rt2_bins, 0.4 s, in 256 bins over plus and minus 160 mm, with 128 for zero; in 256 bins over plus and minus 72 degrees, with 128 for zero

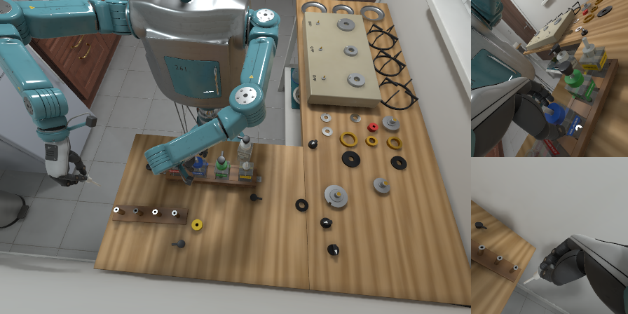R 583 -241 260, 0 1 -100, 100 -7 0, 0, tips 15 39 124, 24 51 126, 6 56 125. L 442 56 131, 0 -1 -100, 92 -39 0, 54, tips 15 -12 124, 24 -81 125, 7 -82 125. Base. Camera 765 232 893, -42 -5 -90, -12 99 1

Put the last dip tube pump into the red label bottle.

0 128 128 128 128 128 128 255 128 128 128 128 128 128 128 128 128 129 128 128 128 128 201 109 128 128 128 127 129 128 128 128 128 128 128 128
